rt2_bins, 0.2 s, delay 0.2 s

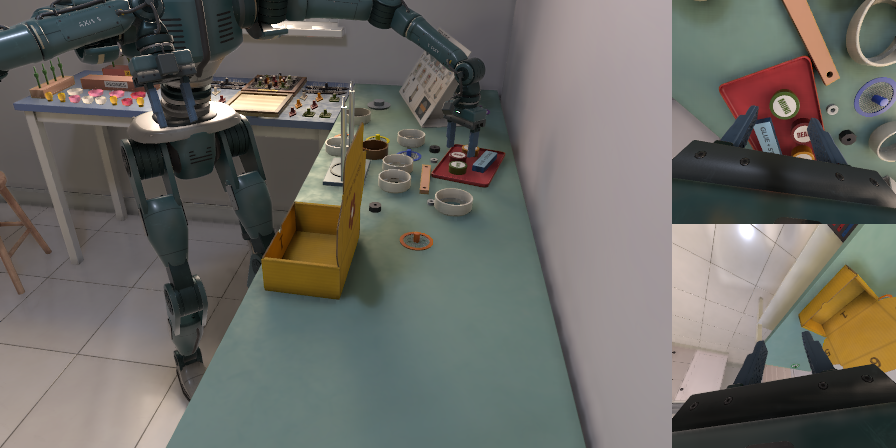R 357 -151 1057, 44 0 -90, 0 100 0, 50. L 412 595 836, 0 1 -100, -100 3 0, 70. Base. Camera 1352 -462 1415, -71 48 -51, 57 82 0

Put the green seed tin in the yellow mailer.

0 128 128 128 128 128 128 140 127 127 104 128 128 128 94 128 128 128
